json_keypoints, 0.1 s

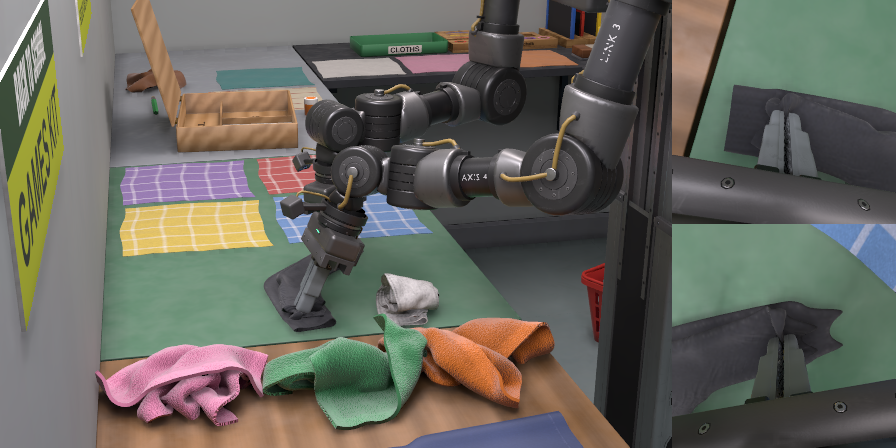R 396 -140 818, 0 0 -100, -74 -67 0, 3. L 483 59 821, 42 3 -91, 7 -100 0, 3. Base. Camera 705 1404 1437, -18 -92 -34, -98 20 -1
{"right": {"points": [396.0, -140.3, 938.3, 404.2, -132.4, 818.3, 387.2, -147.8, 818.3]}, "left": {"points": [433.3, 55.8, 929.9, 484.3, 47.7, 821.0, 482.7, 70.9, 821.0]}, "base": [0.0, 0.0, 0.000]}

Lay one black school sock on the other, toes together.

{"right": {"points": [394.7, -143.3, 937.2, 408.4, -130.6, 817.2, 380.9, -155.4, 817.1]}, "left": {"points": [433.5, 57.8, 929.8, 484.9, 42.7, 820.9, 482.4, 79.8, 820.8]}, "base": [0.0, 0.0, -0.001]}
